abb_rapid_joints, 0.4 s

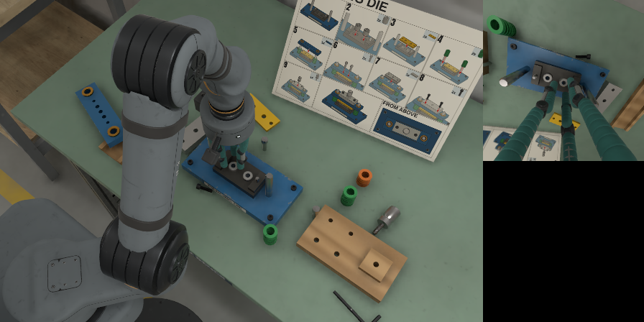R joints 40 -55 25 125 -8 35 -54, 469 -20 79, 0 1 -100, -86 50 0, 26. Torso joints 785. Camera 111 -365 970, 36 32 -88, 61 -79 -4
MoveAbsJ [40.0,-55.4,24.8,125.0,-8.4,35.0,-53.8], vmax, fine, tool0;
g_MoveTo 26.0;
Set_torso [784.6];

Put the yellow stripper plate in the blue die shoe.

MoveAbsJ [39.4,-54.7,23.3,123.9,-9.3,38.0,-54.7], vmax, fine, tool0;
g_MoveTo 66.0;
